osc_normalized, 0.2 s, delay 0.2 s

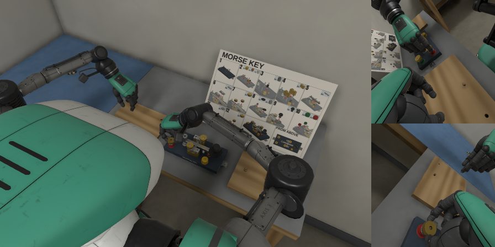R 463 86 51, 0 0 -100, 6 100 0, 9, tips 10 29 124, 20 63 125, 6 45 70, -10 41 62, -22 41 56. L 502 301 93, 0 0 -100, 6 100 0, 15, tips 15 -25 124, 15 -68 126, 6 -43 74, -10 -40 66, -21 -39 59. Base. Camera -45 -220 849, 58 28 -77, 44 -90 1

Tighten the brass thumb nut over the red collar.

[0.000, 0.000, 0.000, 0.000, 0.000, 0.000, 0.74, -0.013, -0.081, 0.018, -0.011, 0.078, 0.017, 0.000, 0.000, 0.000, 0.000, 0.000, 0.000, 0.000, 0.000, 0.000, 0.000, 0.000, 0.000, 0.000, 0.000, 0.000, 0.68, 0.000, 0.000, 0.000, 0.000, 0.000, 0.000, 0.000, 0.000, 0.000, 0.000, 0.000, 0.000, 0.000, 0.000, 0.000, 0.000, 0.000, 0.000]
